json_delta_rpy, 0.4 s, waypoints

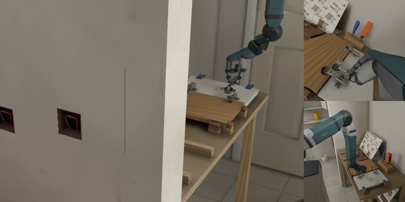R 251 -437 106, 26 1 -97, 2 -100 0, 4, tips 16 33 124, 16 59 126, 6 45 63. Base. Camera 1996 166 825, -80 -44 -41, -49 87 2

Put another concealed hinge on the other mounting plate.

{"arm": {"position": {"x": 19.9, "y": 10.2, "z": -12.3}, "rotation": {"roll": -1.4, "pitch": -3.4, "yaw": -0.5}, "grip": 0.00, "thumb": {"thumb_x": 1.7, "thumb_y": 17.8, "thumb_z": -6.0}, "index": {"index_x": 3.7, "index_y": -19.5, "index_z": -7.4}, "middle": {"middle_x": -0.1, "middle_y": -0.5, "middle_z": 0.2}}, "base": {"forward": -0.2, "left": 0.0, "turn_left": 0.0}}
